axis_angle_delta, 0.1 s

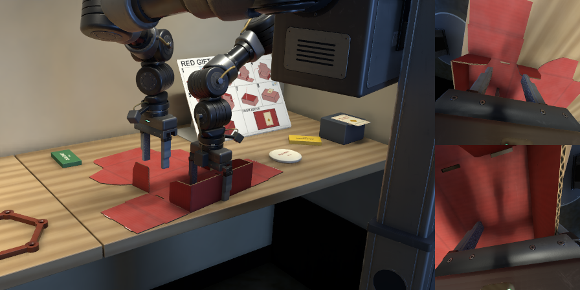R 430 -39 13, 2 -1 -100, -100 8 -2, 109. L 511 80 108, 0 0 -100, 100 -8 0, 62. Base. Camera -368 955 590, 58 -74 -33, -78 -62 4

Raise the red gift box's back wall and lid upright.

right position: 0.1 0.0 -1.1; rotation: 0.12 0.99 0.00 1.4; gripper: 11.0
left position: 5.7 -0.3 -0.6; rotation: -0.03 -0.98 -0.18 0.2; gripper: 7.3
base: 0.0 0.0 0.0
